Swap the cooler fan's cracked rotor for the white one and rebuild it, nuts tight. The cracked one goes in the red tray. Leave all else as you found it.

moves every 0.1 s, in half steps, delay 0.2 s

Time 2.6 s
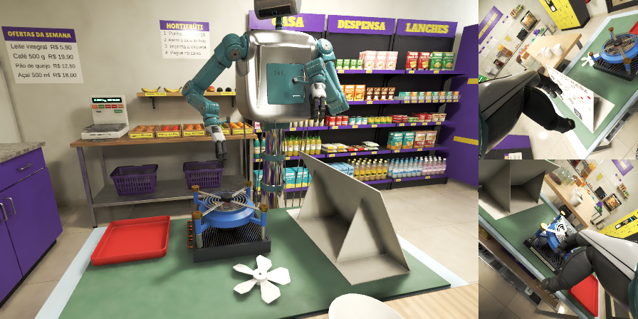C516 R479570495500600500530500405055t515511624i524580626m506582625e439504580 L579524495500600499509501600055t515489624i524420626m506418625e631515558

Rt500502500m500496500 L548428488501538502500t500498500m500504500
Rt500504499i500496499m500497499 L548428488500538500500t500496499i500504499m500503499
Rt501518497i499491498m500492498 L548428488500538500500t501482497i499509498m500508498
Rt500504500i500498500m500498500 L549428486500536500500t500496500i500502500m500502500e553436477
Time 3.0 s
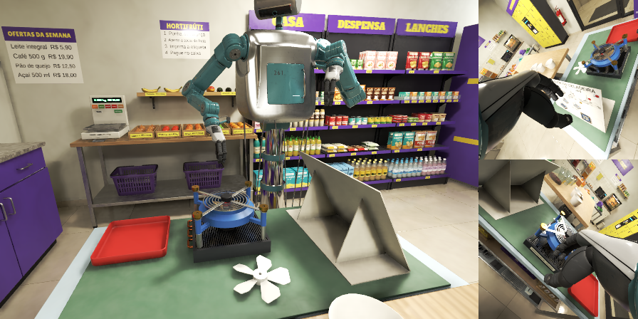C516 R479570495500600500530500405042t515518624i524574626m506575625e439503580 L590509493500600500537500593042t515482624i524426626m506425625e641505552

Rt500496501i500504501m500502501 L547428487500536500500t500504501i500496501m500498501e551432478
L545432490500534500500e544434481
L538442491503530501500e538440487
L526462493501520502500e523458492
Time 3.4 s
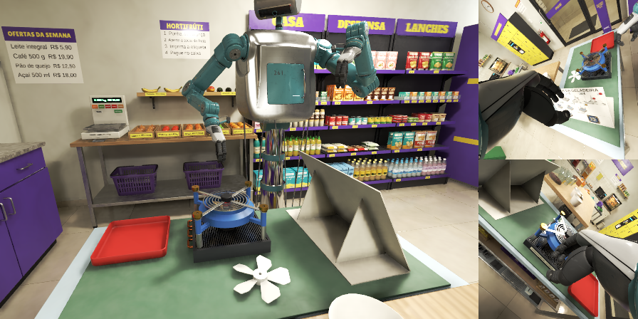C516 R479570495500600500530500405035t515522624i523573625m506573625e439504580 L600493490500600499561500579036t515478624i523427626m506427625e652492548

L512484496500510500500
L503498501500502500500
hold
L500500500
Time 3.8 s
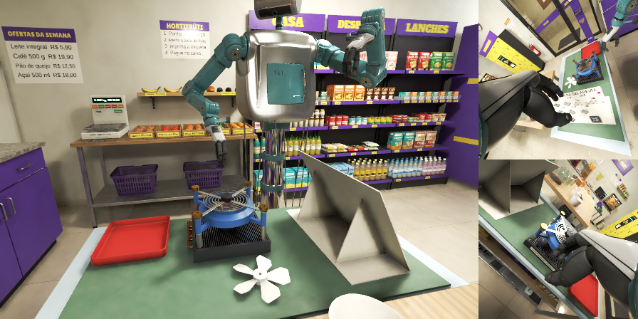C516 R479570495500600500530500405039t515520624i523574626m506574625e439503580 L605486489500600500571500571040t515480624i523426626m506425625e655486547

hold
hold
R504500498
R511498494501500497500
R521496489499500494500
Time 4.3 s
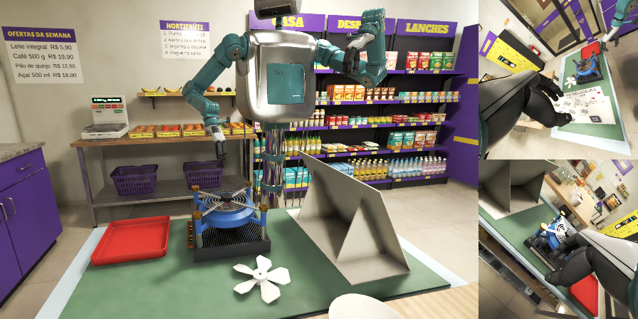C516 R479570495500600500530500405039t515520624i523574626m506575625e440504580 L605486489500600500570500571040t515480624i523426626m506425625e655486547

R532492483498498492500
R543488480499498489500
R554484474500496487500
R563480469499496485500e506518461
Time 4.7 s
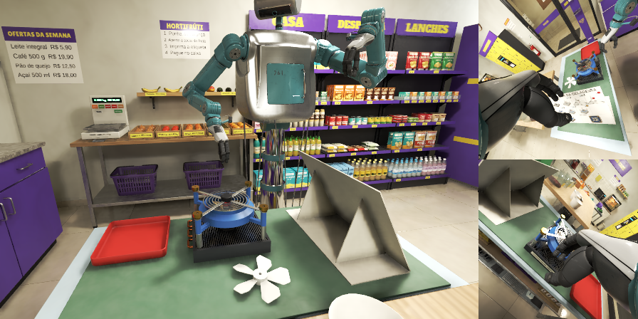C516 R485569492504600499531498405039t515520624i523574626m506575625e441506577 L605486489500600500570500571040t515480624i523426626m506425625e655486547

R571476467500494482500
R579470466499492480500
R585462464499492480500e519522445
R592454465501490479500e517518437
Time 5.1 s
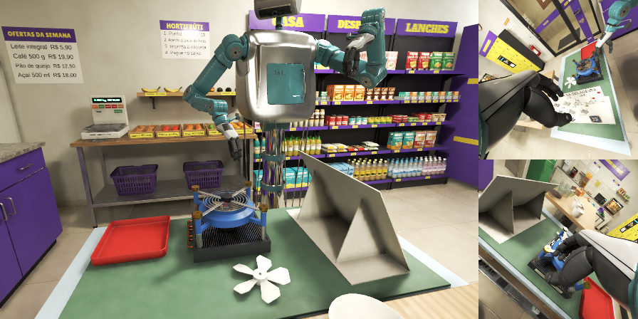C516 R500564486516599500534494406039t515520625i523574626m506575625e444511567 L605486489500600500570500571040t515480624i523426626m506425625e655486547

R595448466501488479500e518516432
R597442470499486480500e521512428
R596436472499484480500e523506423
R594430478500482482500e525500419
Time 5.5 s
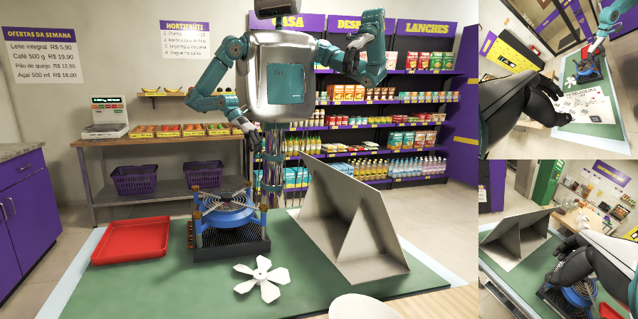C516 R520554478530595501540488409039t515520625i523574626m506575625e449515553 L605486489500600500570500571040t515480624i523426626m506425625e655486547

R593426483501482484500e526494416
R588424488501480488500e526488412
R582424493500480491500e526480412
R576424499499480494500e525470415
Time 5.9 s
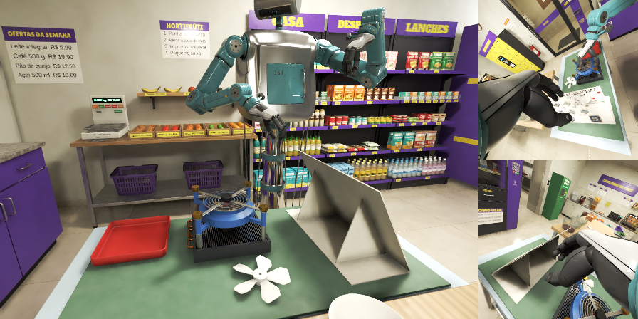C516 R541538474541591506550483415039t515520625i523574626m506575625e454514534 L605486489500600500570500571040t515480624i523426626m506425625e655486547

R569426502498480496500e524462417
R559428505498480501500e523456418
R549432508497482504500e523448423
R540436508497484506500e521442428
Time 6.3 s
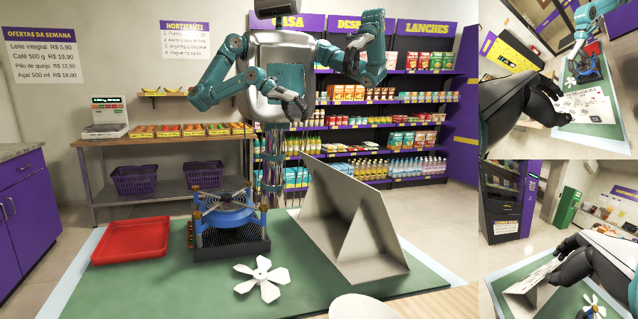C516 R557522475542590511562481424039t515520625i523574626m506575625e460506516 L605486489500600500570500571040t515480624i523426626m506425625e655486547

R532442510496486509500e519436433
R523446510496488513500e518432439
R515450508496490513500e515430447
R509456504496492513500e514428454
